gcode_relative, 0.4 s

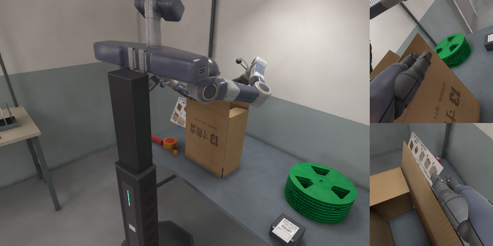R 598 -103 509, -46 27 -84, 79 56 -25, 30, tips 55 104 74, 27 144 97, 4 153 102, -17 146 97, -40 123 86. L 328 30 475, 10 -24 -97, -40 88 -26, 29, tips 55 -104 74, 26 -143 96, 4 -153 102, -18 -145 97, -40 -123 85. Base. Camera -656 -675 996, 71 53 -46, 61 -80 2

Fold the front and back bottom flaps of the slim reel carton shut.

T1 G91 G1 X-41.6 Y0.8 Z0.3 A0.1 B-4.3 C2.0 S29.3
T2 G91 G1 X36.1 Y-3.0 Z-7.1 A0.4 B-0.1 C-0.2 S29.4
